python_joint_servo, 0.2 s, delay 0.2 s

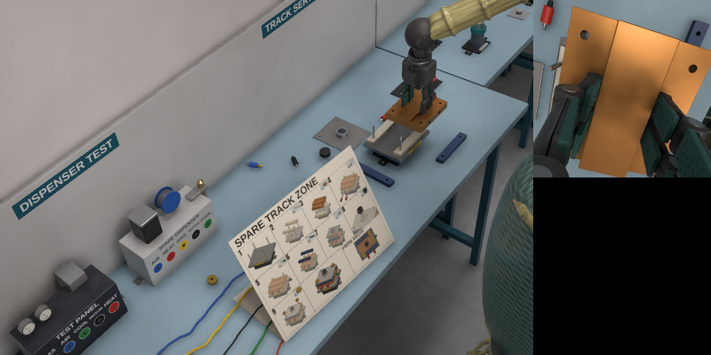R joints 136 43 39 114 -65 -65 -50, 675 -238 172, 0 0 -100, -98 -18 0, 48. Torso joints 643. Base. Camera -333 953 1440, 60 -38 -70, -62 -78 -11
arm.servo_j([2.365, 0.742, 0.684, 1.984, -1.130, -1.126, -0.869])
arm.gripper.move(0.048)
torso.move(0.643)
base.move(0.000, 0.000, 0.000)

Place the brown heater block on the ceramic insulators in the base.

arm.servo_j([2.313, 0.652, 0.729, 1.929, -1.101, -1.106, -0.838])
arm.gripper.move(0.038)
torso.move(0.644)
